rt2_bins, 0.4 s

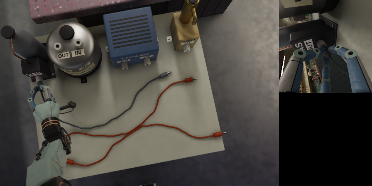R 628 224 60, 89 24 -39, -45 54 -71, 12, tips 0 -11 144, 14 9 145, -11 9 145. Base. Camera 420 -118 1096, 12 -2 -99, -17 -99 0

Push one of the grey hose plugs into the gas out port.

0 130 128 128 128 128 128 213 128 128 128 128 128 128 128 128 128 128 128 128
